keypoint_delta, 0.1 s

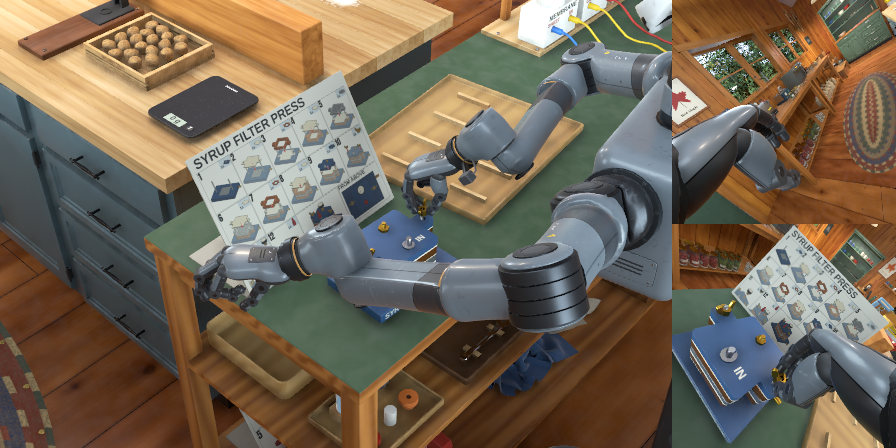R 139 1157 1402, -1 100 0, -91 -1 42, 11, tips 17 33 123, 25 61 125, 6 59 124, -13 38 59. L -196 1028 1039, -44 90 2, 89 44 -9, 46, tips 17 -15 124, 26 -78 125, 6 -78 125, -13 -40 67. Base. Camera 1294, -2 65 76, 100 3 0

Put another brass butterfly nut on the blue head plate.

R500500499490501505509501496t501509498i500494498m500497499r500500500 L500500500i500500500m500500501r500500500 B500500500
